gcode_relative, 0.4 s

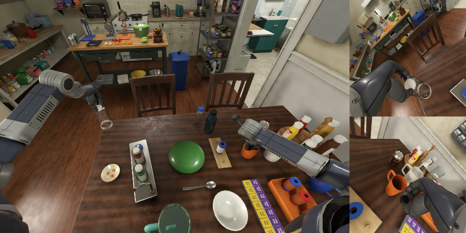R 464 -415 174, 0 -1 -100, 30 -95 1, 16, tips 16 30 124, 26 64 126, 4 60 125, -10 43 56, -22 41 51. L 647 340 336, 0 0 -100, -100 -5 0, 24, tips 12 -27 124, 22 -65 126, 5 -65 125, -10 -43 56, -22 -42 51. Base. Camera 115 -6 778, 70 -5 -71, -7 -100 0

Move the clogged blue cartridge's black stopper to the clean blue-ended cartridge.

T1 G91 G1 X62.2 Y77.4 Z-11.1 A0.2 B0.5 C15.2 S2.2
T1 M100 (thumb) -2.3 -8.5 5.0
T1 M100 (index) 0.0 3.8 1.3
T1 M100 (middle) 0.2 2.7 1.2
T2 G91 G1 X0.0 Y0.4 Z-0.1 A0.0 B0.0 C0.0 S8.9
T2 M100 (thumb) 1.8 0.2 0.1
